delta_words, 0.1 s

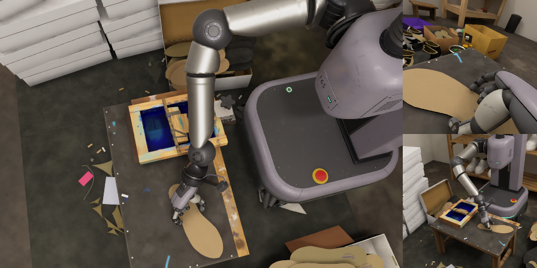R 7 970 90, 30 84 -45, -85 1 -53, 37, tips 14 5 100, 13 73 100, 5 37 54, -9 34 49. Camera 1259, 3 95 32, 100 -4 0

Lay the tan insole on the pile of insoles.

R up 2 tipaway 0 close 15t499504499i500496500m500500499r500500500
